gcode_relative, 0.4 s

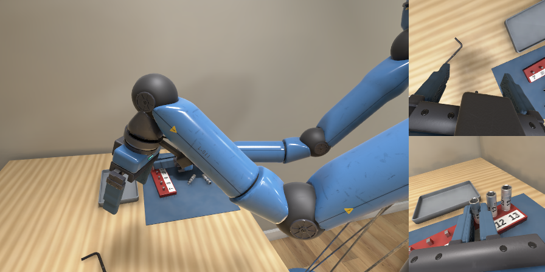R 744 42 40, 87 42 -26, 44 -90 0, 15. L 637 314 154, 29 5 -96, 9 -100 -3, 94. Camera 363 607 470, 32 -85 -42, -92 -39 8

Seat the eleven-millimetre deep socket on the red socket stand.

T1 G91 G1 X0.0 Y0.1 Z-1.4 A0.0 B0.0 C0.0 S29.8
